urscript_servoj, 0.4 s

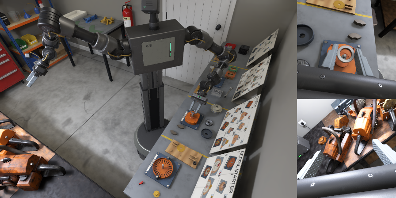R joints -16 136 -117 118 71 -26 -20, 105 -813 468, 42 -75 -51, -91 -33 -26, 110. L joints 3 58 -50 128 -14 -26 -138, 353 190 108, 47 -62 -63, -80 -60 0, 37. Torso joints 922. Base. Camera 1098 -299 1100, -69 15 -71, 27 96 -6
servoj([-0.2875, 2.3667, -2.0429, 2.0569, 1.2477, -0.4576, -0.3455]) # right
rq_move(0) # right
servoj([0.0453, 1.0186, -0.8808, 2.2272, -0.2511, -0.4515, -2.4131]) # left
rq_move(170) # left
set_torso([0.922])
set_base([0.000, 0.000, 0.0000])

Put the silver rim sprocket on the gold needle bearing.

servoj([0.0291, 1.0021, -0.8851, 2.1899, -0.2321, -0.4284, -2.4473]) # left
rq_move(192) # left
